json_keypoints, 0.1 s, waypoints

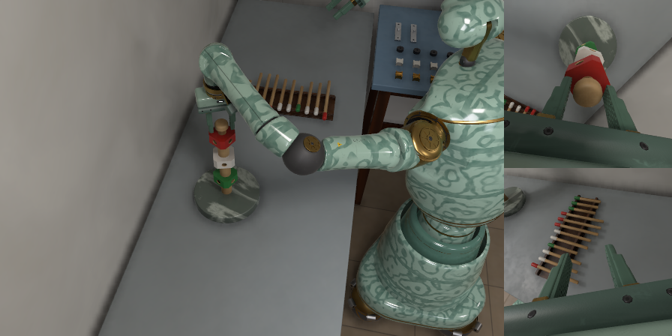R 653 -177 264, 37 69 -62, 88 -48 0, 46. L 529 493 310, 0 0 -100, 59 81 0, 44. Base. Camera -136 1103 1232, 43 -47 -77, -74 -67 -1
{"right": {"points": [608.0, -260.6, 338.4, 623.7, -161.7, 264.5, 682.1, -193.2, 264.4]}, "left": {"points": [529.6, 492.7, 430.4, 548.5, 518.8, 310.4, 510.5, 467.0, 310.4]}, "base": [0.0, 0.0, 0.000]}

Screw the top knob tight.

{"right": {"points": [607.6, -260.4, 338.9, 623.9, -161.3, 265.3, 682.2, -193.1, 265.4]}, "left": {"points": [530.0, 492.8, 431.0, 528.0, 524.8, 310.9, 531.3, 460.6, 311.0]}, "base": [-0.2, 0.1, -0.001]}
